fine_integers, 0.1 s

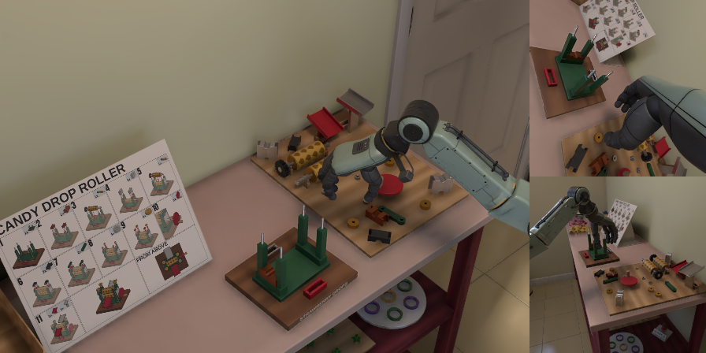R 691 206 153, 8 -15 -99, 86 51 -1, 60, tips 19 17 148, 27 96 150, 5 96 150, -16 96 145. Base. Camera -56 1321 1358, 50 -56 -66, -74 -67 0
69101,20620,15256,14729,26057,-1421,5971,1933,1689,14839,2719,9564,14972,478,9575,14967,-1599,9631,14532,0,0,0

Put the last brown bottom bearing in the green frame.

68750,16572,11954,16842,24657,-1865,5954,1938,1667,14839,2717,9582,14974,480,9588,14968,-1597,9649,14535,0,0,0
